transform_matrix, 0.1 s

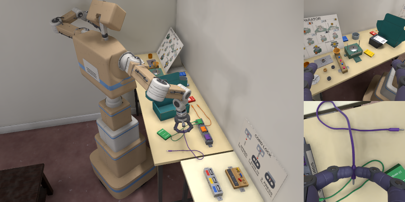R 130 -593 89, 3 -15 -99, -75 66 -12, 2, tips 0 -10 130, 0 8 131. L 284 419 396, 47 -75 -46, -82 -57 8, 126, tips 0 75 146, 0 -74 147. Base. Camera -646 -1243 1159, 49 60 -63, 76 -65 -3
right matrix: -0.666 -0.745 0.029 0.130 -0.739 0.655 -0.155 -0.593 0.096 -0.124 -0.988 0.089; gripper: 0.002; thumb: 0.000 -0.010 0.130; index: 0.000 0.008 0.131
left matrix: 0.323 -0.820 0.473 0.284 -0.342 -0.567 -0.749 0.419 0.882 0.080 -0.464 0.396; gripper: 0.126; thumb: 0.000 0.075 0.146; index: 0.000 -0.074 0.147
base: 0.000 0.000 0.000

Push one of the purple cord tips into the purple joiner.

right matrix: -0.776 -0.630 0.027 0.140 -0.627 0.765 -0.151 -0.598 0.074 -0.134 -0.988 0.090; gripper: 0.000; thumb: 0.000 0.001 0.122; index: 0.000 -0.009 0.120
left matrix: 0.323 -0.820 0.473 0.285 -0.342 -0.567 -0.749 0.419 0.883 0.080 -0.463 0.396
